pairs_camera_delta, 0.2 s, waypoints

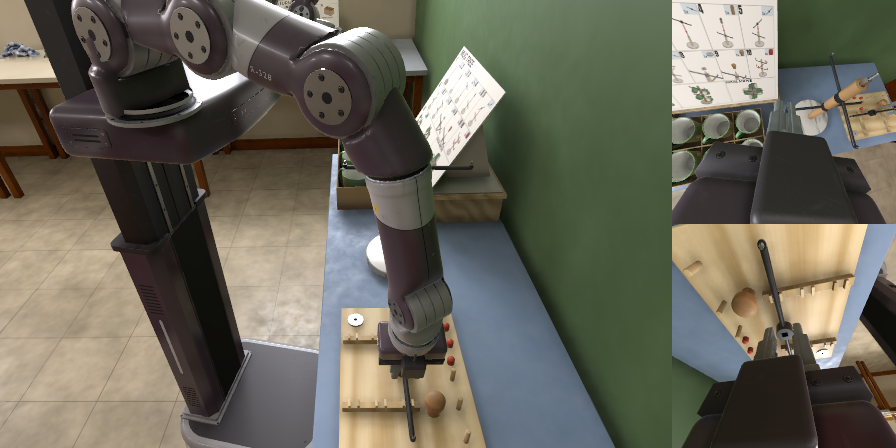R 115 238 700, 5 64 77, -100 2 4, 26. L 97 -323 985, 76 64 14, -32 56 -76, 4. Base. Camera 686, -4 -81 -58

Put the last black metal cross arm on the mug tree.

R: position x=+1 y=+4 z=+3 rotation rx=-0.3 ry=+0.5 rz=-0.2 | L: position x=+0 y=+0 z=+1 rotation rx=-0.1 ry=+0.0 rz=+0.0 grip=+3 | base forward=+0 left=+0 turn_left=+0.0
